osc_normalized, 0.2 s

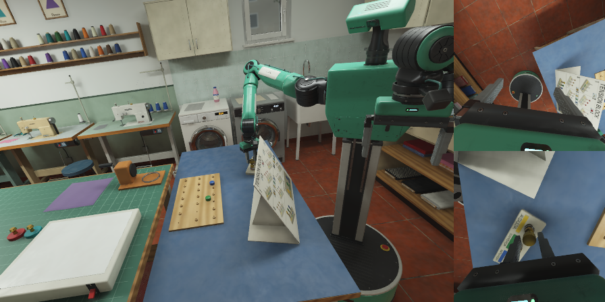R 163 -527 902, 0 0 -100, 81 -59 0, 36. L 610 50 1253, 0 0 -100, 0 -100 0, 110. Base. Camera 1142 -34 1511, -75 -50 -44, -50 86 -12

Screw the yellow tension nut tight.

[0.002, 0.000, 0.000, 0.002, -0.003, 0.689, 0.34, 0.000, 0.000, 0.000, 0.000, 0.000, 0.000, -1.00, 0.000, 0.000, 0.000]
